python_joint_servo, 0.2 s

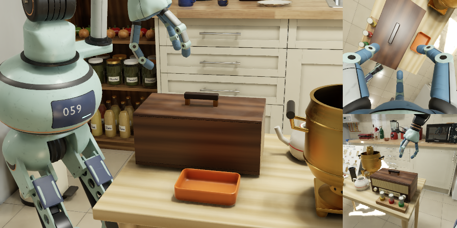R joints 9 4 120 32 38 29, 428 11 987, 26 26 -93, 49 -86 -11, 88, tips 0 -57 147, 43 25 147, -43 25 147. Torso joints 233. Base. Camera 1137 -675 1209, -67 65 -35, 70 71 -3
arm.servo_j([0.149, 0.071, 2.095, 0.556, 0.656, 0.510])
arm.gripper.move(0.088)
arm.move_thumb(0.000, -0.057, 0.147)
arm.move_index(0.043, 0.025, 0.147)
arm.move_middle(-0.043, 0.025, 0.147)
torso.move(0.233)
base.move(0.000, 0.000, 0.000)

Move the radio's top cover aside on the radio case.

arm.servo_j([0.002, 0.171, 1.968, 0.240, 0.702, 0.880])
arm.gripper.move(0.071)
arm.move_thumb(0.000, -0.049, 0.147)
arm.move_index(0.035, 0.020, 0.147)
arm.move_middle(-0.036, 0.020, 0.147)
